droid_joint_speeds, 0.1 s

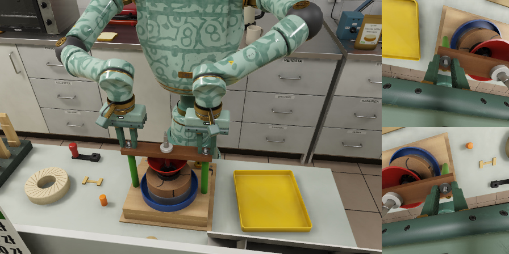R joints 64 21 -65 82 104 -123 96, 501 -117 240, 1 0 -100, -1 -100 0, 24. L joints 94 20 -111 81 118 -82 84, 502 103 240, 1 0 -100, 0 -100 0, 23. Torso joints 465. Base. Camera 1104 135 790, -78 -10 -62, -12 99 0

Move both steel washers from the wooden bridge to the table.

[0.00, 0.00, 0.00, 0.00, 0.00, 0.00, 0.00, 1.00, 0.00, 0.00, 0.00, 0.00, 0.00, 0.00, 0.00, 1.00, 0.000, 0.000, 0.000, 0.00]
